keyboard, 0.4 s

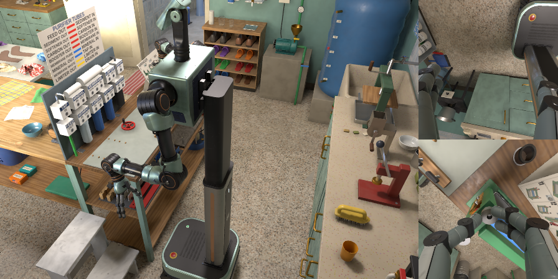R -309 1055 2013, -1 100 1, -55 -1 84, 14, tips 0 -17 146, 12 12 145, -12 16 146. L -383 1216 1033, 29 92 -28, 38 16 91, 126, tips 0 75 145, 12 -74 147, -12 -74 147. Base. Camera 1293, -1 62 78, 100 1 0

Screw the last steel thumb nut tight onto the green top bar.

R> a1 e49 z10 index 0 4 0
